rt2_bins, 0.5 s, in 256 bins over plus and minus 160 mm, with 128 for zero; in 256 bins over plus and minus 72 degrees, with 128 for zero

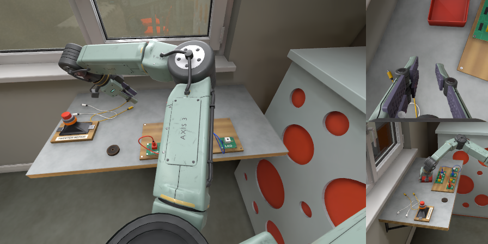R 813 -39 127, 22 -50 -83, -97 -7 -22, 30. Camera 230 -31 528, 64 -27 -72, -39 -92 0

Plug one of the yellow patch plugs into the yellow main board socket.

0 168 156 85 119 115 156 192
